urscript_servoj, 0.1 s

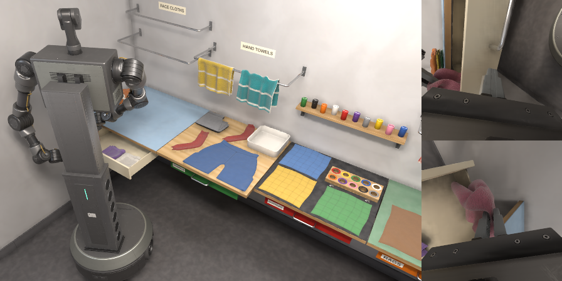R joints 41 -5 -118 70 11 -38 -25, 384 194 815, 44 60 -67, 33 58 74, 9. L joints 1 29 -110 63 62 -1 -39, 209 180 709, 71 -50 -50, -43 26 -86, 0. Torso joints 918. Base. Camera -1396 -762 2112, 80 6 -60, 9 -100 3
servoj([0.7240, -0.0957, -2.0544, 1.2223, 0.1869, -0.6699, -0.4362]) # right
rq_move(234) # right
servoj([0.0251, 0.5054, -1.9185, 1.1053, 1.0890, -0.0094, -0.6847]) # left
rq_move(255) # left
set_torso([0.918])
set_base([0.000, 0.000, 0.0000])

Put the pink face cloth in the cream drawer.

servoj([0.7055, -0.0740, -2.0726, 1.2294, 0.2196, -0.6677, -0.4456]) # right
rq_move(239) # right
servoj([0.0251, 0.5049, -1.9189, 1.1068, 1.0893, -0.0108, -0.6869]) # left
rq_move(252) # left
set_base([0.000, 0.000, 0.0001])
